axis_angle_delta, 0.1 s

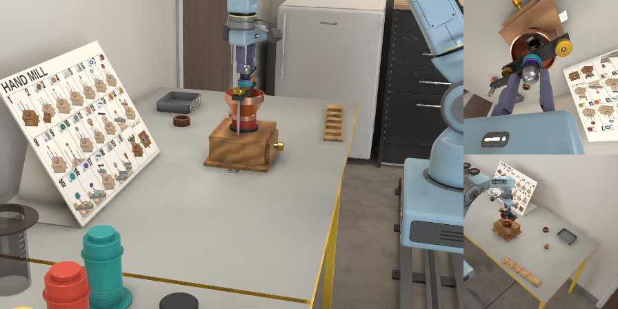R 565 13 982, 0 0 -100, 26 96 0, 36. Base. Camera 230 1432 1312, 23 -91 -35, -97 -25 2

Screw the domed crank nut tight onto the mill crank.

position: -0.7 0.0 0.0; rotation: 0.00 0.00 1.00 27.5
base: 0.0 0.0 0.0
